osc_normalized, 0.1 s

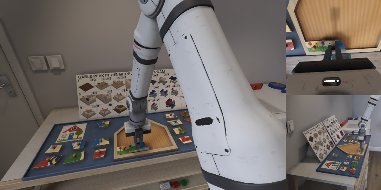R 471 111 54, 0 0 -100, 3 -100 0, 11. Camera 22 165 548, 87 -15 -47, -17 -98 -1

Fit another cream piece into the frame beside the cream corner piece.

[-0.005, 0.009, -0.014, 0.000, 0.000, 0.000, 0.99]
